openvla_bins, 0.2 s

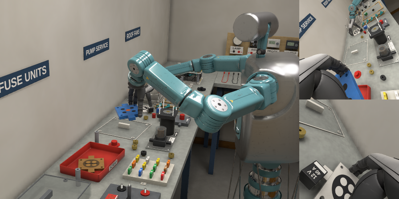R -45 46 2015, -6 95 31, -95 4 -32, 95, tips 15 -9 124, 21 101 126, 4 101 125. L -48 34 1294, -4 95 32, 27 31 -91, 96, tips 14 9 124, 21 -101 125, 5 -102 126. Base. Camera 699, 4 -95 -32

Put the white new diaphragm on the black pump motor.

127 126 127 128 128 128 213 128 128 128 128 128 128 128 128 128 128 128 128 128 128 128 214 129 128 128 128 128 128 127 129 127 128 128 128
